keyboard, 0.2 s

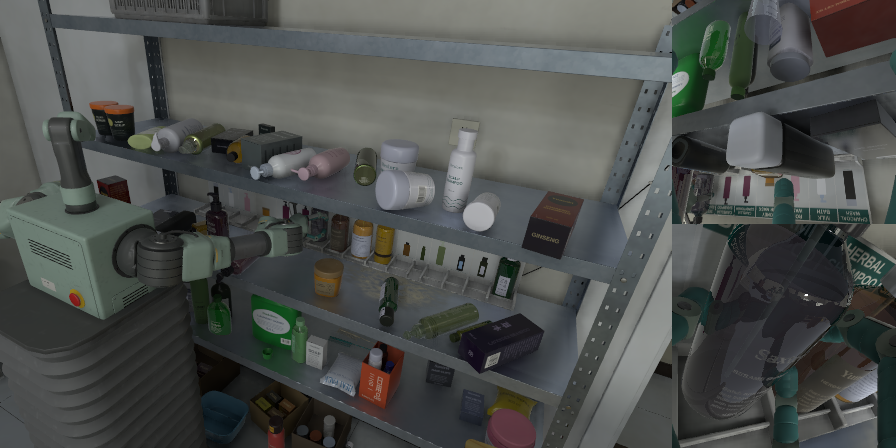R -18 696 1425, 78 16 60, 61 0 -79, 63, tips 0 -60 146, 23 17 144, -25 17 145. L -777 740 1300, 43 85 30, -85 27 45, 142, tips 0 82 147, 71 -41 147, -71 -41 147. Base. Camera 1766, 2 44 90, 100 -5 0

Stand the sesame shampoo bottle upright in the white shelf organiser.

R> f4 x15
